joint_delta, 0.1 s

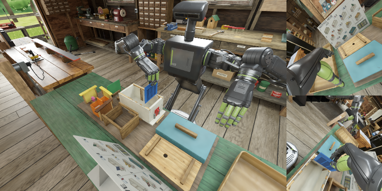R joints 101 23 -74 83 117 -78 -30, 455 13 261, 1 1 -100, -8 100 1, 0, tips 15 39 124, 24 55 125, 6 53 125, -10 41 61, -22 40 56. L joints 101 76 -70 110 -97 87 -147, 451 366 252, 0 0 -100, -100 1 0, 96, tips 15 12 123, 21 -106 124, 4 -106 125, -13 -107 122, -28 -104 102. Torso joints 348. Base. Camera 917 359 646, -58 -51 -63, -64 77 -4

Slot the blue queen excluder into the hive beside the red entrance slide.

R491482496499488520504499t500503499i499498499m500498499r500500500l500500500 L500499500501500501502500 B500500500
